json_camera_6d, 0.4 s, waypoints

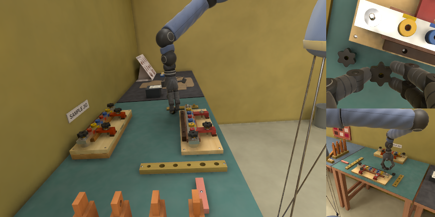R 53 -4 995, 9 93 36, 18 34 -93, 28, tips 0 -25 176, 15 25 178, -15 25 178. Camera 426, -9 -93 -36
{"arm": {"position": [0.053, -0.004, 0.995], "rotation": [0.980, -0.147, 0.132, 0.175, 0.336, -0.925], "gripper": 0.028, "thumb": [0.000, -0.025, 0.176], "index": [0.015, 0.025, 0.178], "middle": [-0.015, 0.025, 0.178]}}

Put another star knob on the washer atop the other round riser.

{"arm": {"position": [0.075, -0.035, 0.993], "rotation": [0.749, -0.305, 0.588, 0.654, 0.202, -0.729], "gripper": 0.013, "thumb": [0.000, -0.011, 0.171], "index": [0.015, 0.013, 0.174], "middle": [-0.015, 0.015, 0.174]}}
